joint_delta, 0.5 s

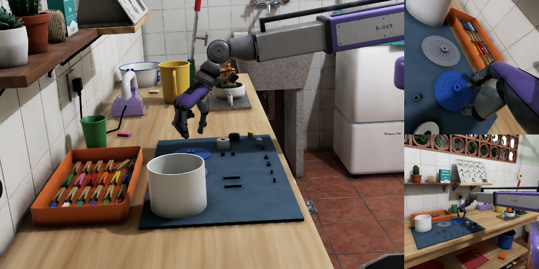R joints 29 83 169 21 -53 -39, 724 -296 69, -1 -2 -100, 100 3 -2, 34, tips 15 23 122, 24 72 123, 6 72 123, -9 32 78, -18 32 70. Torso joints 687. Base. Camera 1371 894 513, -47 -82 -32, -86 51 -6

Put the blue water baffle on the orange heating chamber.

R480485514518516492499t500500500r500500499l500500500
